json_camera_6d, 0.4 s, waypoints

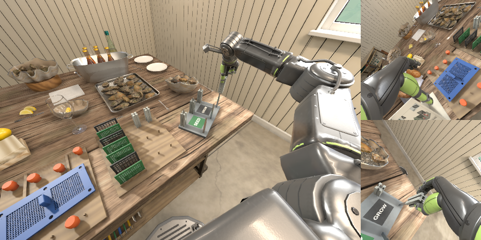R 229 -216 692, 4 71 70, 43 -65 63, 20, tips 16 29 124, 24 65 125, 7 64 126, -10 42 56, -22 42 51. L -514 123 190, 0 70 71, 42 65 -64, 96, tips 15 12 123, 21 -106 124, 4 -106 125, -13 -107 122, -28 -104 102. Base. Camera 545, 0 -71 -71
{"right": {"position": [0.229, -0.216, 0.692], "rotation": [-0.904, -0.277, 0.326, 0.426, -0.649, 0.630], "gripper": 0.020, "thumb": [0.016, 0.029, 0.124], "index": [0.024, 0.065, 0.125], "middle": [0.007, 0.064, 0.126], "ring": [-0.010, 0.042, 0.056], "little": [-0.022, 0.042, 0.051]}, "left": {"position": [-0.514, 0.123, 0.190], "rotation": [0.908, -0.301, 0.292, 0.419, 0.647, -0.637], "gripper": 0.096, "thumb": [0.015, 0.012, 0.123], "index": [0.021, -0.106, 0.124], "middle": [0.004, -0.106, 0.125], "ring": [-0.013, -0.107, 0.122], "little": [-0.028, -0.104, 0.102]}, "base": [0.000, 0.000, 0.000]}

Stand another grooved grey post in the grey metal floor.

{"right": {"position": [0.227, -0.178, 0.733], "rotation": [-0.907, -0.269, 0.324, 0.418, -0.658, 0.626], "gripper": 0.006, "thumb": [0.016, 0.048, 0.118], "index": [0.023, 0.057, 0.122], "middle": [0.006, 0.053, 0.121], "ring": [-0.010, 0.043, 0.056], "little": [-0.021, 0.042, 0.051]}, "left": {"position": [-0.514, 0.123, 0.190], "rotation": [0.908, -0.302, 0.290, 0.419, 0.647, -0.637], "gripper": 0.096, "thumb": [0.015, 0.012, 0.123], "index": [0.021, -0.106, 0.124], "middle": [0.004, -0.106, 0.125], "ring": [-0.013, -0.107, 0.122], "little": [-0.028, -0.104, 0.102]}, "base": [0.000, 0.000, 0.000]}
